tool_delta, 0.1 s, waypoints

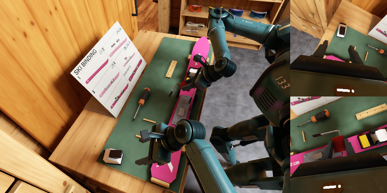R 146 632 574, -57 76 31, 47 -1 88, 35. L -53 576 239, -65 75 9, 14 0 99, 66. Base. Camera 745, -5 77 63, 100 7 0

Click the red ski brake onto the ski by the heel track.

R478458500508500491465 L500500500500500501500 B500500500
